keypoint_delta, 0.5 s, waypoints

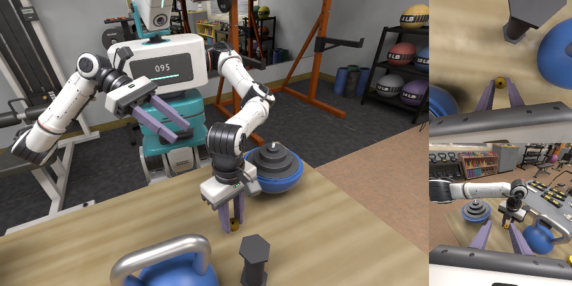R -113 269 469, 75 58 -33, -41 0 -91, 50. L 4 492 360, 0 100 0, -79 0 -62, 32. Base. Camera 506, -5 55 83, 100 9 0

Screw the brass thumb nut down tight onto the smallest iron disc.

R500500500 L521422524527499515471499483 B500500500
